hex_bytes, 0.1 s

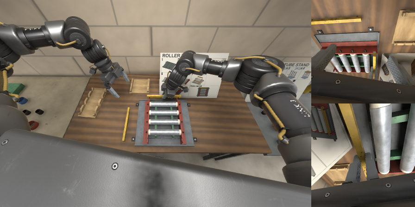R 54 571 426, -26 96 14, -1 14 -99, 12. L -183 460 401, 32 94 -11, 32 0 95, 110. Base. Head 10 57. Camera 663, 0 84 54, 100 0 0

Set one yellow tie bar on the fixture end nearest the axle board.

805811815800800800FFF800800800800800800000800800800800800
